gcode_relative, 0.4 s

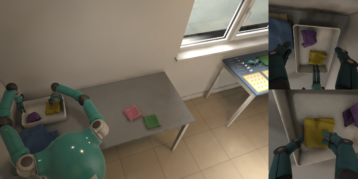R 630 -62 93, 6 20 -98, 23 95 21, 49, tips 0 -34 146, 12 32 147, -12 32 147. L 648 175 226, 7 1 -100, 97 -21 7, 122, tips 0 70 146, 12 -69 146, -12 -70 146. Base. Camera -589 -16 1567, 51 -40 -76, -55 -83 7

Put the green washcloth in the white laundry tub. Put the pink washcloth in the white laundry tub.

T1 G91 G1 X-6.6 Y-3.4 Z17.3 A0.0 B0.3 C0.5 S49.2
T2 G91 G1 X0.0 Y0.0 Z0.0 A0.0 B0.0 C0.0 S122.1
